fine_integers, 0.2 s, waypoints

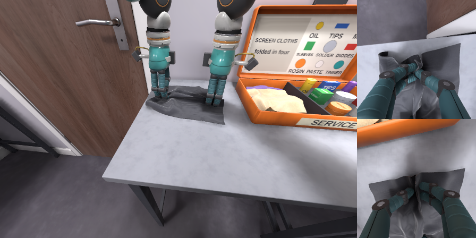R 530 -52 17, 1 0 -100, -99 12 -1, 10, tips 0 -14 145, 12 14 146, -12 14 146. L 543 111 17, 0 0 -100, 99 -12 0, 0, tips 0 5 145, 12 -6 146, -12 -6 146. Base. Head 8 42. Camera 191 11 227, 74 10 -67, 14 -99 0
53039,-5231,1696,-20766,23470,-19,1036,0,-1390,14507,1152,1354,14603,-1152,1359,14618,54287,11088,1707,23530,20794,-58,0,0,528,14494,1151,-575,14636,-1152,-591,14628,0,0,0,1381,7336

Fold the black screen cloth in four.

53062,-5206,1647,-20769,23473,-16,313,0,-991,14507,1151,954,14603,-1152,959,14619,54276,11104,1483,23534,20795,-84,0,0,-1517,13354,1152,1100,13875,-1151,996,13868,0,-7,0,1378,7336
